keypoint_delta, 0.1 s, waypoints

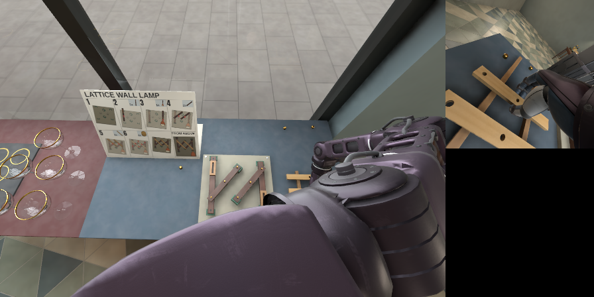R 363 726 176, 0 100 0, -2 0 -100, 21, tips 13 23 105, 20 56 105, 6 57 105, -8 34 55, -18 33 50. Base. Head -22 63. Camera 750, 0 89 45, 100 0 0

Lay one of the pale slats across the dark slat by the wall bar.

R499499499502500485502500518t500506498i500497500m500498500r500500498l500500498 B500499500
